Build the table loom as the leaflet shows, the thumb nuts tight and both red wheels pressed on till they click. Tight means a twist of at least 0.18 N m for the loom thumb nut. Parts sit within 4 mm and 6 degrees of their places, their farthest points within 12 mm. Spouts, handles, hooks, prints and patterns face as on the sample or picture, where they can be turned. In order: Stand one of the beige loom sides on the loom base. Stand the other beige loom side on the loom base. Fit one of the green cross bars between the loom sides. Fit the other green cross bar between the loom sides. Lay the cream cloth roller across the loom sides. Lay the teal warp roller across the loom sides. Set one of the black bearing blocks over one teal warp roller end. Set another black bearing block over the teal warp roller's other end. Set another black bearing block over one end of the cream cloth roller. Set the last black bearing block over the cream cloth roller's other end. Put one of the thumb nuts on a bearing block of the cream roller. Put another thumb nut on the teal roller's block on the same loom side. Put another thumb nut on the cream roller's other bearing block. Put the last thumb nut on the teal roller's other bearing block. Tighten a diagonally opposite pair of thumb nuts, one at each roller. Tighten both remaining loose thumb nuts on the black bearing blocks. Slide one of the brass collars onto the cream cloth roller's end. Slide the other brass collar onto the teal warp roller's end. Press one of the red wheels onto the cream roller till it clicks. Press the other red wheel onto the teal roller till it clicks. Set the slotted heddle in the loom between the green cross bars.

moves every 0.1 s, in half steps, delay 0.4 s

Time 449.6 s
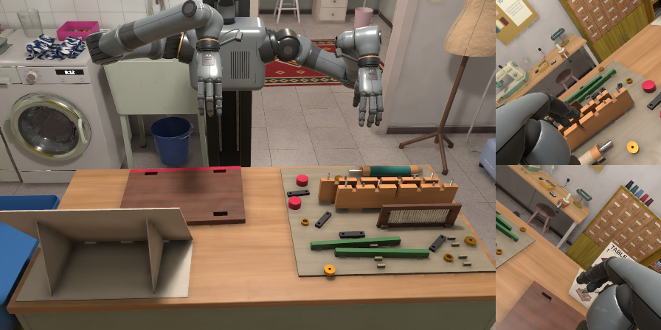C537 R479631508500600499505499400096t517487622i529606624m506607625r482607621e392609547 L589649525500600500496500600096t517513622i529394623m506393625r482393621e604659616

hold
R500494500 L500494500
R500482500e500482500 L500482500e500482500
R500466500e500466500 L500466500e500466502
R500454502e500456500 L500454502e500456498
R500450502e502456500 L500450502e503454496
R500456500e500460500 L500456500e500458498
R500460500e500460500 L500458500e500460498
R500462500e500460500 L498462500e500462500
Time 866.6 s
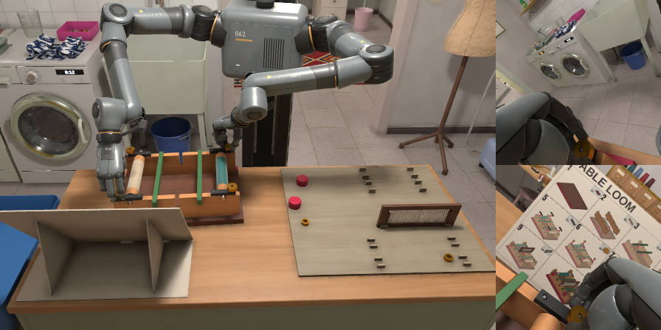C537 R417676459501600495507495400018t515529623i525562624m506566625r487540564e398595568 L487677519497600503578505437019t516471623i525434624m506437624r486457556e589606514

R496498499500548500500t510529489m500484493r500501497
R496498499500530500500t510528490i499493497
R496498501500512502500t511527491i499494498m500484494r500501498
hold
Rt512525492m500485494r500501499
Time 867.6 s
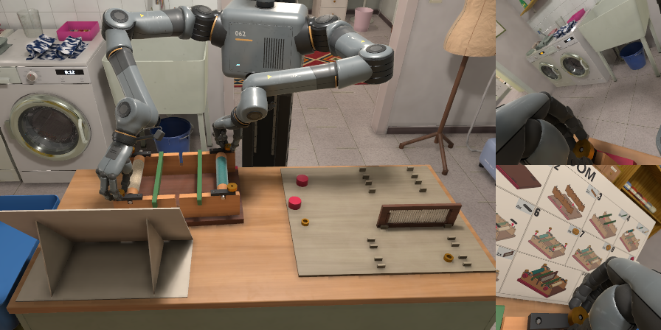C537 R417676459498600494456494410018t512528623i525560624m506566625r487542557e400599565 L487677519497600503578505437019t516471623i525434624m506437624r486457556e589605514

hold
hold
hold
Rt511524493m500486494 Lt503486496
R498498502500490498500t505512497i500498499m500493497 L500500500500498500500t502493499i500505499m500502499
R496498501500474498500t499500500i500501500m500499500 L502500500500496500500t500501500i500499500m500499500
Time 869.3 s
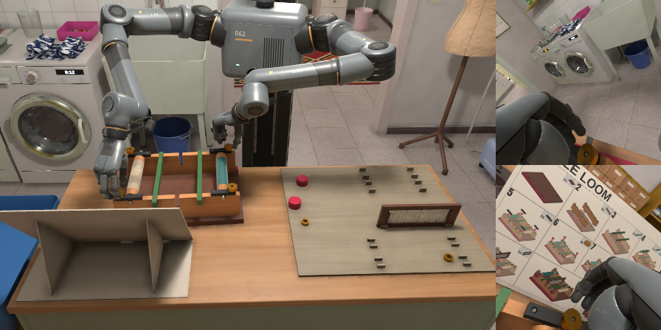C537 R416673459500600495483495402038t516519623i526573624m506574625r487542560e397596569 L487674519496600503580505440037t517479624i526426625m506427625r487460560e590604515

hold
Li500499500
hold
R502498502500498500500m500499500 L500498498500498500500i500500501m500501500
R500488510500488500500 L502488490500488500500i500501500
R498476520500474500500e493476523 L502476480500476500500i500501500
R496476532500462500500e492472531 L504476470500462500500e520468510
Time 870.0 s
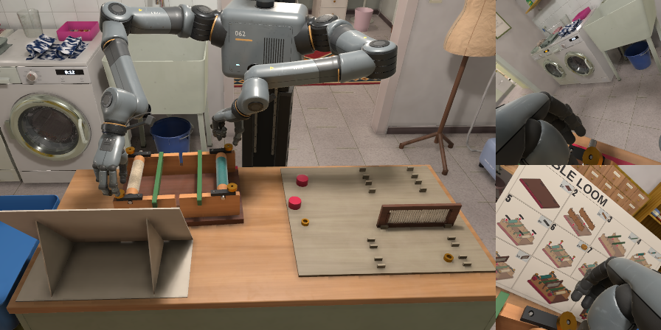C537 R416670459500600495483495402038t517520624i526574625m506574625r487541566e397595570 L487671519496600503580505440038t517480624i526426625m506426625r487460567e591603515

R494482538500454500500 L506482462500454500500e522462515
R494488540502450500500 L504486460500450500500e522466515
R494490540502448500500 L502490458500450500500
R496492540500448498500 L503492456500450500500
R496494540502448498500 L505494456498448500500
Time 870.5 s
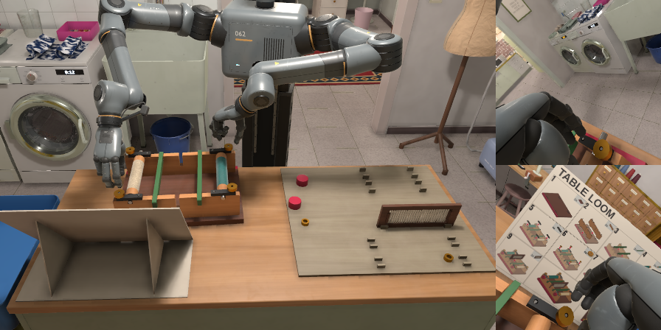C537 R416666464500600494506494400038t517520624i526574625m506574625r487541566e396591574 L488667514496600502591504460037t517481624i526427625m506427625r487460567e594598517

R494494540502448500500 L504494458498450502500
R496494540500448500500 L504496460500450502500
R496496540500448500500 L504498458500448500500
R496496540502446498500 L503498456500448500500
R494498540502446498500 L503498456500450502500
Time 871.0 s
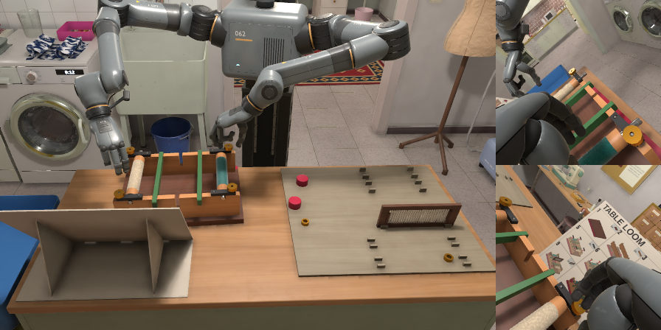C537 R414664475502600495552495415038t517520624i526574625m506574625r487541566e393591582 L489664502496600500600504507037t517481624i526427625m506427625r487460567e598591520

R494500540502448500500e502506490 L502500458500450502500
R494502542502448500500e504502489 L502502458500448500500
R494500542502448500500 L504502458500448500500e480510488
R494502540502448500500 L504504460500450500500
R494504540502448500500 L502504458500450500500
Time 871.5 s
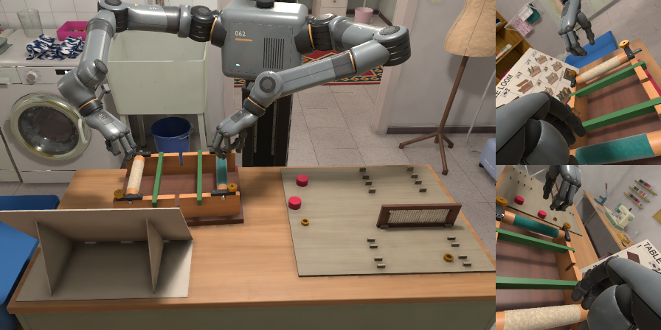C537 R413663486504600496586494450038t517520624i526574625m506574625r487541566e391595583 L490664490496600498585504552037t517481624i526427625m506427625r487460567e599595520

R494506542502448500500 L502508458500450500500
R494506540502448500500 L502508458500452500500
R496506540502450502500 L504510462500454500500e460508488
R496508540502450502500e504504493 L503514466498458500500
R494510538502452500500 L501516476498470500500
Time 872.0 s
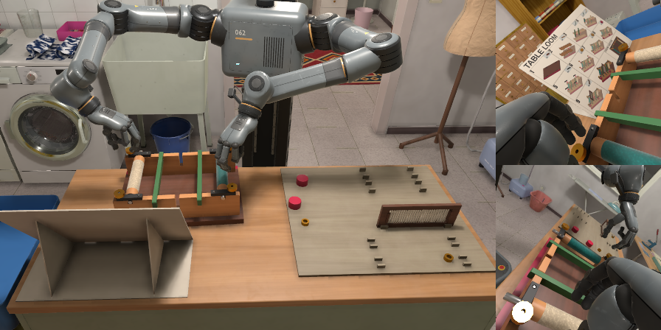C537 R411663497505600498600495496038t517520624i526574625m506574625r487541566e392596580 L491665478498600497551504586037t517481624i526427625m506427625r487460567e594599516

R495514534502456500500 L501518486500480500500
R499520526502468500500 L503514495
R499516514502480500500 L502504498
R500510508
hold
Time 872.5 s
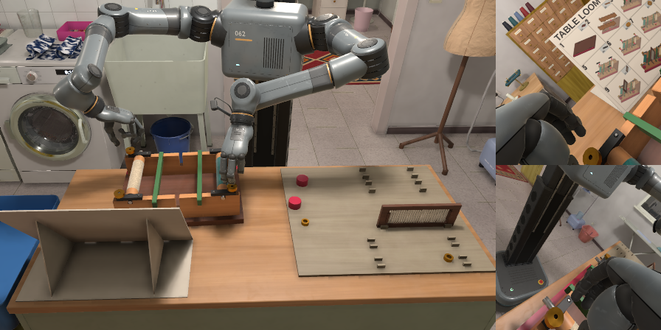C537 R409666508504600501591496542038t517520624i526574625m506574625r487541566e393598578 L491669469499600496516504599037t517481624i526427625m506427625r487460567e584601513

hold
hold
Le500516500
Le508548500
L500502500e509572504
Le503572505
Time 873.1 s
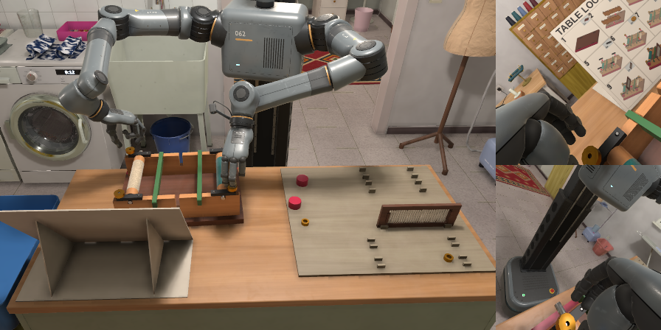C537 R409669511504600502584496554038t517520624i526574625m506574625r487541566e393599578 L492670469499600496514504599037t517481624i526427625m506427625r487460567e583602513

L500500500e500572508
Le500576512
Le495574515
R500500500 L502502500e491568516
Le494540511
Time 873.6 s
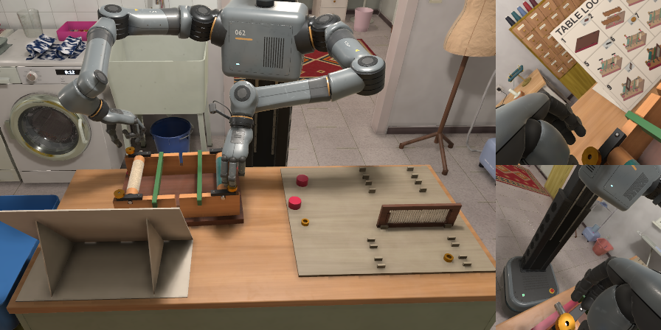C537 R409668511504600502584496553038t517520624i526574625m506574625r487541566e393599577 L491670469499600496514504599037t517481624i526427625m506427625r487460567e585615513

hold
hold
R500514500498498502500 L498514500500498500500
R498530498 L498526498
R500532498 L500530498
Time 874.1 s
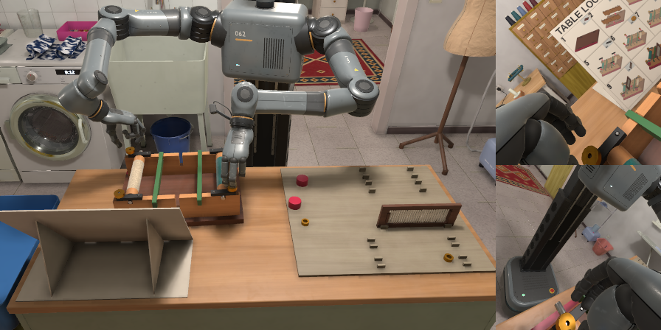C537 R409669511504600502584496553038t517520624i526574625m506574625r487541566e393599578 L491670469499600496514504599037t517481624i526427625m506427625r487460567e584633517

R500528498 L500528500
R500516500 L500518502
hold
hold
Rt500503500i500497500m500496500 L500498500t500497500i500503500m500503500
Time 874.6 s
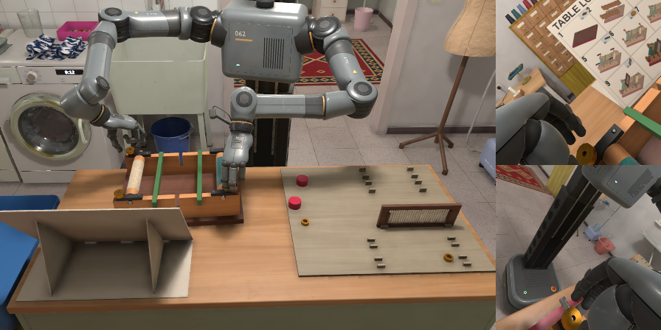C537 R409673511503600501584497554038t517520624i526574625m506574625r487541566e393601577 L491674468499600496513504599037t517481624i526427625m506427625r487460567e583634518

R500500500500504500500t500508500i499492500m500494500 L500498498500504500500t500491500i499506500m500508500
R500500500500512500500t500510500i499490500 L500498498500512500500t500489500m500505500
R502500502500522500500t500504500i500495500m500494500 L502498500500526500500t500495500i499506500m500505500
R502498502500540500500t500504500i500499500m500499500e491486527 L502498500500556500500i500505500m500504500
R502498502500556500500t500500499i500498499m500498499 L502498498500586500500t500498499i500502499m500503499
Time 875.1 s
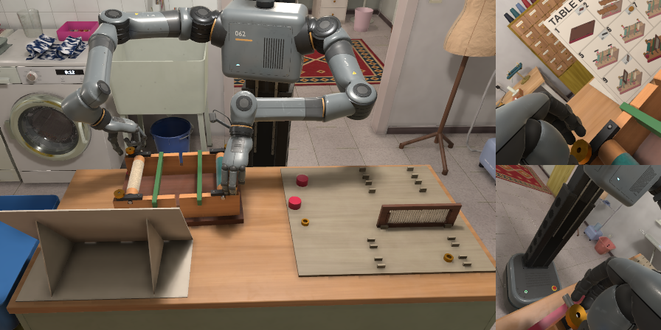C537 R409675511503600501584497554037t517520624i526573625m506573625r487541566e393602576 L491677469499600496513504599037t517480624i526427625m506427625r487460567e583635518

R502500500500562500500t500504499i500496499m500497498r500500499 L502498500500598500500t500492498i500503499m500504499r500500497
R502500502500562498500t501508498i500494499m500494498r500500497 L500498500500598500500t500487497i500504499m500504498e533450499
R500498502498558498500t501512497i500494499m500494498 L500496500500594502500t500489497i500504499r500500497
R500500500498554500500r500500497 L500498500502588502500t501488497i500506499m500507498r500500497
R502500500500552500500t501512497i500494498m500494498r500500497 L498498500502586500500r500500497
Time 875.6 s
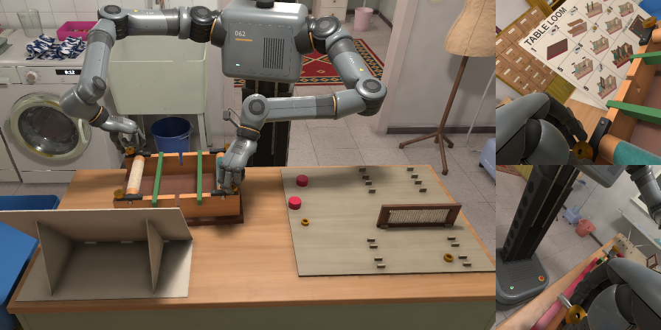C537 R409675511503600501596497527023t517527624i525566625m506568625r487541566e391600583 L491677468498600497552503585023t517474624i525435625m506434625r487460567e592632519

R502498500500552500500 L498498500500586500500r500500497
R502498498498554500500r500500497 L500498502502588502500t500488497r500500497
R502498498498558500500r500500497 L500498502502594502500
R502498500500560500500 L500500500502598500500r500499497
R502500500500558500500r500501498 L498500498500594500500
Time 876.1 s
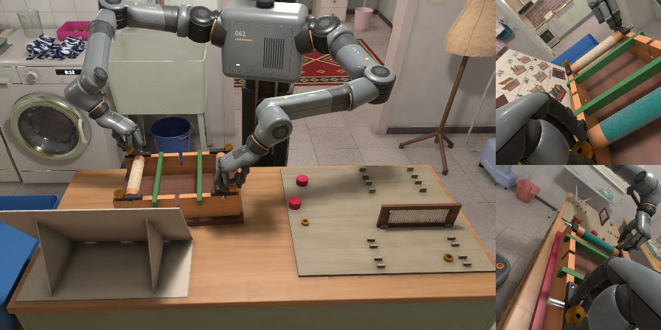C537 R410676511504600499596496472020t517529623i525564624m506567625r487541562e389595596 L492677468497600500599503515020t517472623i525436625m506435625r487460562e592622517

R500502500500554500500 L496502497500588500500
R500500500498538500500 L498502500500562498500r500499499
Rr500501499 L498500502500528498500
hold
hold
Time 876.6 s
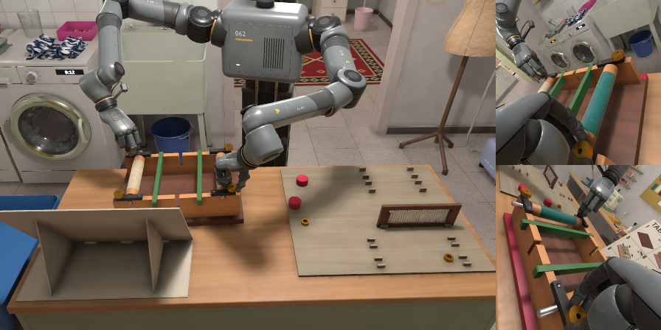C537 R410675511503600497568496427020t516528623i525564624m506566625r487541558e389591609 L492677467497600503575504435020t517472623i525436625m506435625r487459558e568623512

hold
hold
hold
R498500498
hold
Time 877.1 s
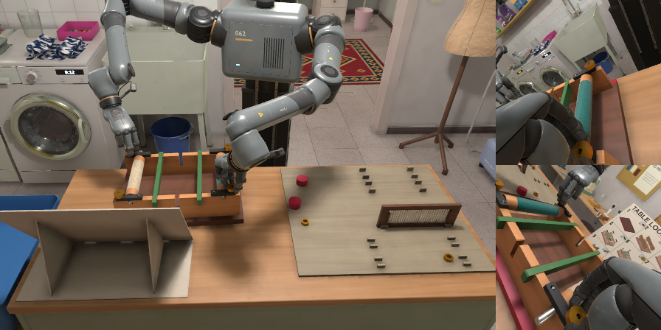C537 R411675511502600495555495416020t516528623i525563624m506566625r486542557e390590612 L492677467498600503554504416020t518472623i525436625m506435625r487458557e554620513

hold
Rt502511497 Lt499488497r500499500
R498500500500498500500t501505499i500498499m500497499 L498500500502498500500t499494499i500502499m500503499
R498498498500494498500t499500500i500501500m500501500 L500500500502496500500t500501500i500499500m500499500r500501500
R500496498500490498500t500499500 L500498500500490500500r500501500
R500496498500482500500t499498500i500501500m500502500 L500496502500478500500t500502500i500498500m500498500
R500496500500460500500t500498500i500502500m500502500 L499496504500448500500t500502500i500498500m500498500e587510495
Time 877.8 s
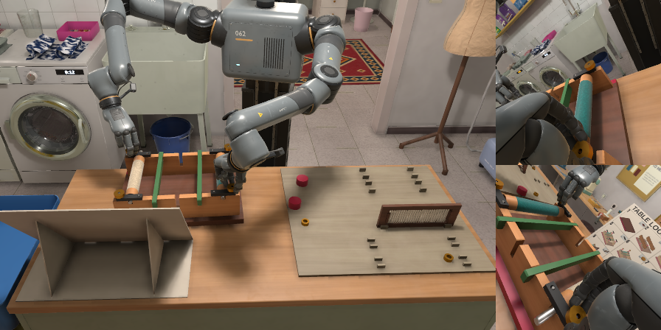C537 R410675511502600495555495417020t516528623i525564624m506566625r486542557e389590612 L492677467498600503554504416020t517472623i525436625m506435625r487458557e554620513

R500496500500440500500t500497500i500503500m500504500 L501498504500418500500t500503500i500497500m500496500
R500498500500430500500t500495500i501506500r500499504e497514444 L501500504502402500500t500505500i501494500m500495500r500501504
R500500502500428500500t500495500r500498506 L501500504502396500500r500501505
R498500502500432500500t500497500m500501500r500498507 L500498502500400500500t500502500i500497500r500501505
R496502501502438498500t500499500r500499505 L497500504500410502500r500500506
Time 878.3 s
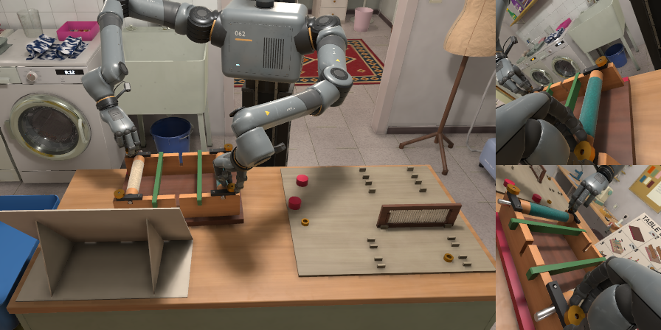C537 R410675511503600496569495428025t517526623i525566624m506568625r486542557e389591608 L492676468497600503571504430026t517475624i525433625m506433625r487458557e565622512

R496502501502442500500t500501500r500500504 L498500502500416502500t500499500r500500505
R498502500500442500500 L498500500500418500500e528512514
R498500498500442500500 L500500500500418500500
R498500498502440500500e515512444 L500502498500410500500r500500501
R498500498502432502500 L500502498498398500500
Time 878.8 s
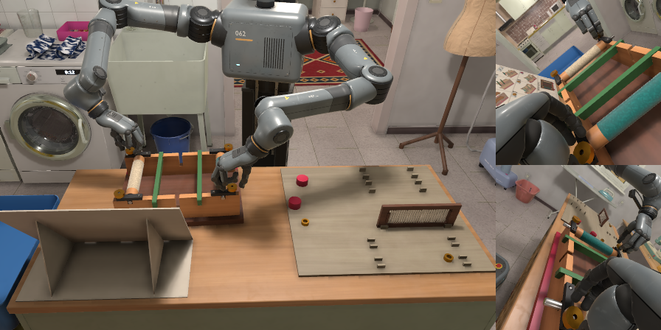C537 R410675510504600498597495478035t517521623i526572624m506572625r487540563e389596593 L492676468497600501600503506035t517479624i526428625m506428625r487460562e592621517

R498500498500426502500 L498502500498392500500
R498500498500426500500 L498502502500392500500
R498500498500426500500e521508455 L498502500500392498500
R500504498500426502500 L498506498500392498500
R500504498500446502500 L498504500499420496500
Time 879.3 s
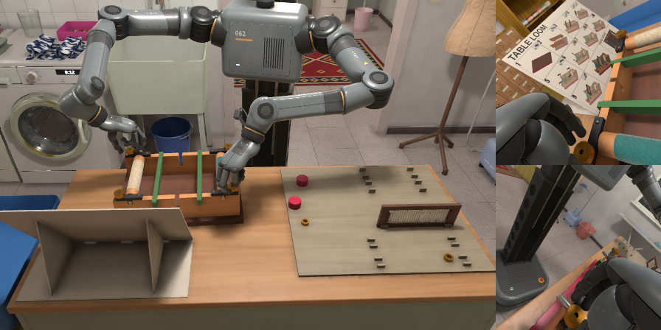C537 R409675510504600501591496541034t517522623i526572624m506572625r487541566e392601579 L492676468498600498555503583034t517479624i526428625m506428625r487460567e593628519

L500502502499464496500e458502498
R502498500500496500500 L502500502500490498500
L504500501
hold
hold
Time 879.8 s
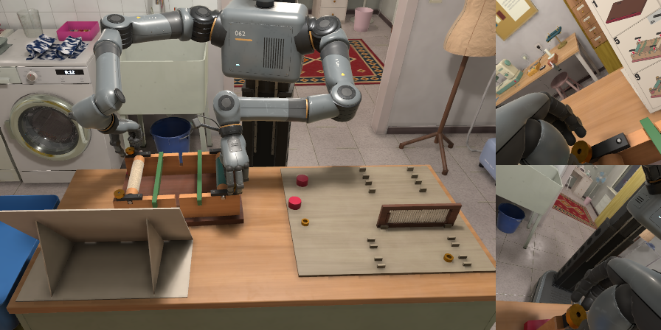C537 R409676510502600503547496588034t517522623i526572624m506572625r487541566e397604568 L491677468500600496466503594034t517479624i526428625m506428625r487460567e570637517

hold
L500502500
hold
L500500500
hold
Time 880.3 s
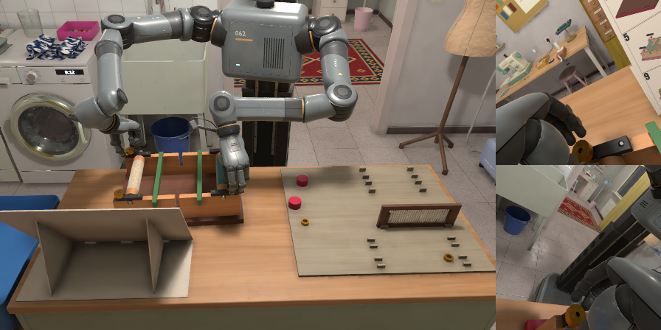C537 R409675510502600503545496589034t517522623i526572624m506572625r487541566e397604568 L491677468501600497461504592034t517479624i526428625m506428625r487460567e569636516

hold
R500502500502502502500t500503500i500498500m500496500 L500502500500502500500t499496500i500504500m500504500
R502502502502504502500t500505500i500496500m500495500 L500502502500506500500t499494500i499505500m500506500
R502500502500512502500m500495500 L502502502500512500500i499506500
R502500500500524500500t500504500i500496500m500499500 L502500500500526500500t500495500i499506500m500506500
R500500502500544500500t500504500i500496500 L502498500500558500500t500499499i500501499m500502499
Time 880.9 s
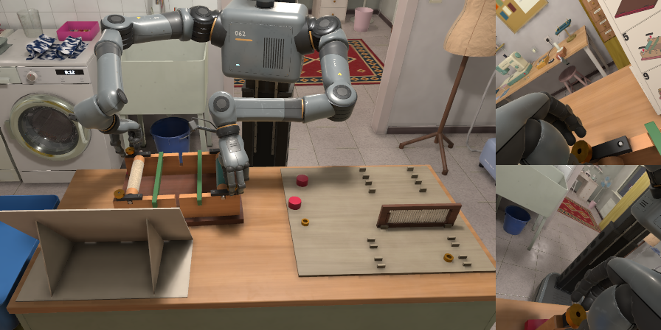C537 R409675510502600503546496589034t517522623i526572624m506572625r487541566e397604568 L491677468501600497462504592034t517478624i526428625m506428625r487460567e569636516

R500500502500564500500i500496500e483488531 L502498500500590502500t501494498i500502499m500503498r500500499e591476504
R502500502498572500500t500501500i500501500m500498499 L504498501500604502500t501489497i500504499m500504498r500500497
R504498503498574500500t501504499i500499500m500495499r500500499 L504496501500608502500t501487497i500505499m500505498
R502500502500574500500t501508497i500497499m500493498r500500497 L502496498500608502500r500500497e565460511
R502500502500572500500t501510497i500495499 L500496498500606502500i500506498m500506498r500500497e541438500
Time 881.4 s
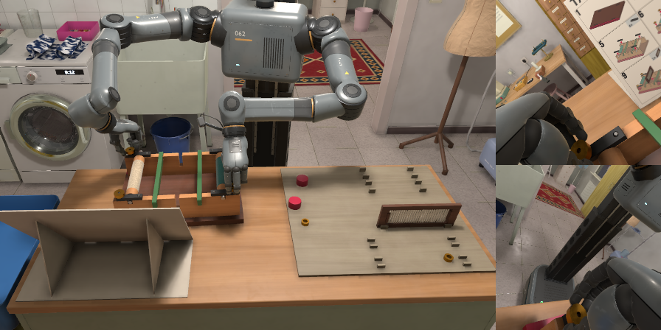C537 R409676510502600503568496574023t517528623i525567624m506569625r487541566e396604570 L491677468500600497495503600023t517474624i525434625m506434625r487460567e576635517

R502500502498566500500t501510497r500500497 L500496498500596502500r500500497
R502498502498558500500t501509498r500500497 L500496498500584502500r500500497
R502498502498554500500t501507498i500497499m500497499 L498496500500580502500
R504500501498554498500r500500497 L498496500502580502500r500500497
R504498501500554498500r500500497 L498496500502580500500
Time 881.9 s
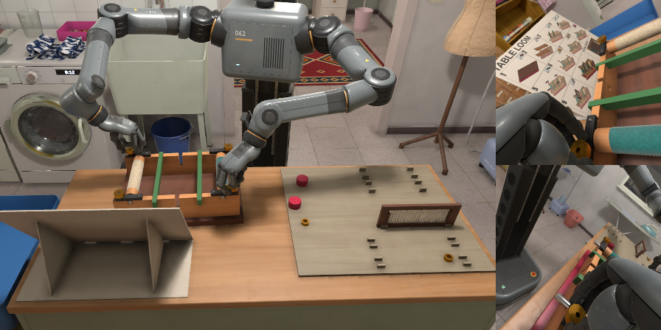C537 R409676511503600501599497513021t517529623i525566624m506566624r487541564e391599584 L492677468497600498581503558021t517472623i525435624m506434624r487460562e595624519

R504498501500560500500 L498496500500588500500
R504498499500568502500t501510498m500496499r500501497 L500498500502598502500r500499498
R504498499500566500500t501511498 L500498500502598502500
R502500500498560500500t501512497i500496499 L498498500500590500500
R500502502498554502500t502512497m500495498r500501499 L496500497500580500500t500488497r500498499
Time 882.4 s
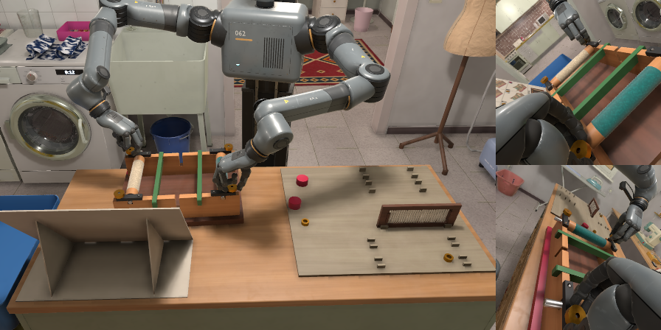C537 R410676511504600498592496460021t517528623i525565624m506566624r487541559e388595598 L492678468497600501599503485021t517472623i525435624m506435624r487460558e589620515

R502500500498534500500t502512497 L498500500502552498500
Rm500494498
Rt502510498m500495499r500501500
Rt502508498i500497499m500496499 L498498502500500500500
hold
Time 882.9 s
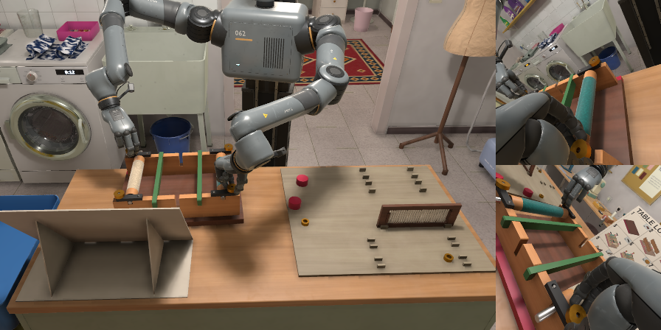C537 R410676511502600496556495417021t516529623i525565624m506566625r487542557e389590610 L492677467497600503557505418021t517472623i525435624m506435624r486458556e559620512

Rt502511498
Rt502509498 Lt500491498i500504499m500504499
R502500500500498500500t501503500i500499500m500499500 L498498500t500496500i500502500m500502500
R502498500500496500500t500499500i500501500m500501500 L498496500502496500500t500501500i500499500m500499500
R502496498500490500500t500498500m500501500 L498494500502490500500t500501500i500499500
R502494498500482500500t500498500i500502500m500502500 L498492502500482500500t500502500i500498500m500498500
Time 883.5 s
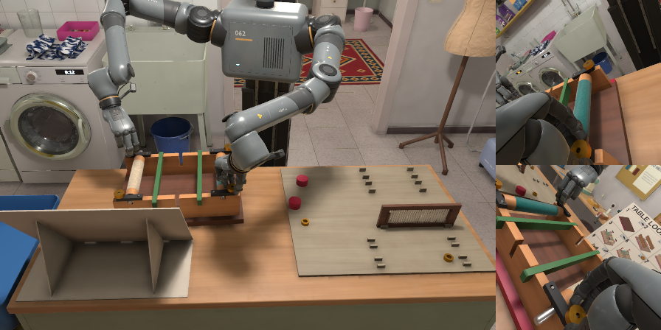C537 R410676510503600495554495416021t516528623i525565624m506566625r486543557e389590612 L493677467498600504554504416021t517472623i525435624m506435624r486457556e554619513

R500496500500464500500t500498500i500503500m500503500 L499494504500454500500t500502500i500498500m500497500
R498498500500444500500t500497500i500504500m500504500 L501496504500422500500t500504500i500496500m500495500e623514498
R500498500500434500500i500502500e497514446 L503498505502406500500
R498498500500430500500 L501500504502400500500r500501503
R496500501500432500500m500502500r500499501 L499500504500402500500i500498500r500502506
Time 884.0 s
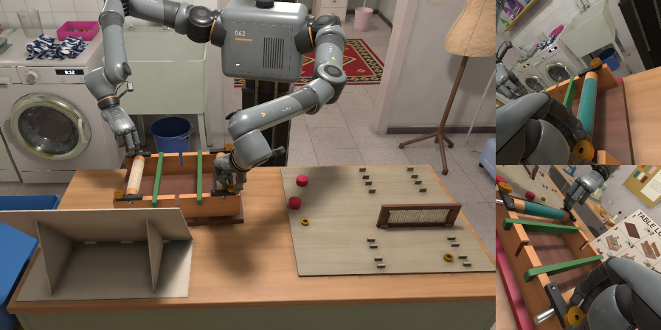C537 R411675511503600496563495423026t516525624i525567624m506568625r486543557e389590610 L492676467498600503564504423026t517475624i525433624m506433625r486457556e557620512

R496502501502438500500i500501501m500501500r500498504 L497498504500410502500r500502507
R496500499502444500500i500502501r500499505 L495500503500418502500r500502507
R496500499500446500500r500499505 L498500500500420502500r500501505
R498500500500446500500r500499505e510512451 L500500498500420502500e516518509
R498502500500444502500i500501500r500499505 L500500498502418500500
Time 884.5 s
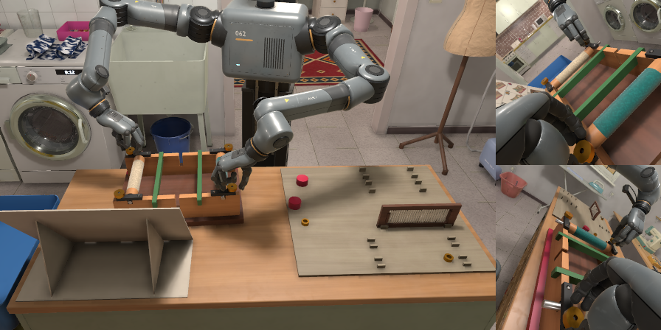C537 R410675511505600498596495474032t516522624i526569624m506572625r486543557e389594597 L492676468497600501600503500033t517478624i526429624m506429625r487458560e588620515

R498500498500438502500 L500500500500410500500r500500501
R498500498502432500500 L498502500498400500500
R498500498502428500500r500500501 L498502500500394500500
R499500496500426502500e522508449 L498502500500392500500e419530486
R499502496500426502500 L498504500500392498500
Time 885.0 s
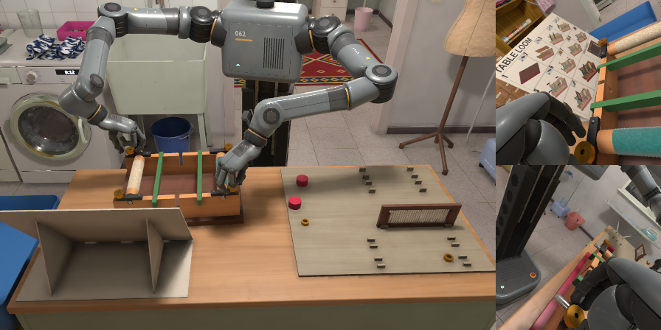C537 R409675511504600500596496528033t516522624i526571625m506572625r487540565e391599584 L492676468497600499571503570034t517478624i526429624m506428625r487460566e596622518

R500504498500432502500 L498506500501398496500
R502504498500456500500 L500504502501436496500
R500500500
L502500500500496498500
hold
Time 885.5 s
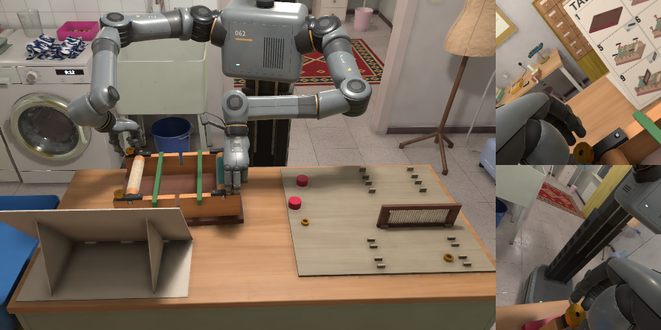C537 R409675510503600503556496583033t516522624i526572625m506572625r487540566e396603570 L491677467499600497480503598034t517478624i526428624m506428625r487460567e578631516

hold
hold
R502500500500502502500t501506500i499494500m500494500 L500502502500502500500t500494500i500504500m500505500
R504500501500506502500 L501504504500506500500
R504500501502512500500i499494500m500494500 L502502502500512500500t500494500m500505500e515492497
